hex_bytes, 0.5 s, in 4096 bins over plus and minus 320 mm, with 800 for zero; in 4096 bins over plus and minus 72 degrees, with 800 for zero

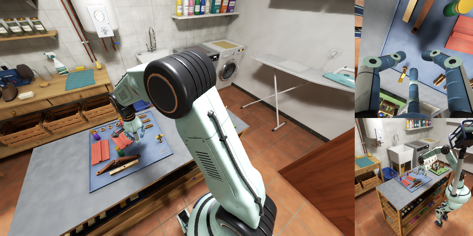R -214 543 357, 5 99 -11, -44 12 89, 34, tips 0 -25 146, 22 12 147, -21 12 147. Base. Camera 684, 0 73 69, 100 0 0

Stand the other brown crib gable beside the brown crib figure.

AE17838CA81D80E7F0C24800800800800800800800800800800800800
